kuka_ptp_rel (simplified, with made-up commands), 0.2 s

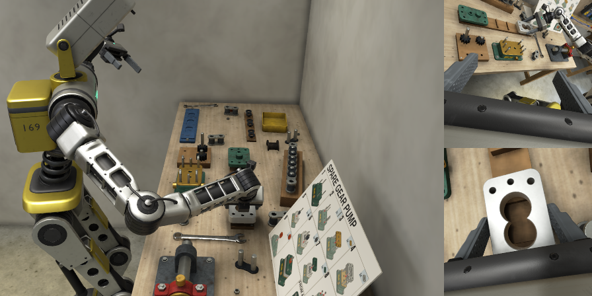R joints 45 48 -47 80 -87 70 -60, 515 -224 44, 15 59 -79, 97 -25 0, 81. L joints -23 50 85 143 -47 92 14, 220 272 350, 54 -70 -47, -59 -71 37, 110. Torso joints 422. Base. Camera 169 -1272 826, 23 85 -47, 97 -24 2

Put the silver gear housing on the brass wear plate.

R: PTP_REL {A1 0.15, A2 0.24, A3 0.07, A4 0.44, A5 0.02, A6 0.12, A7 0.32}
R: GRIP(71.4)
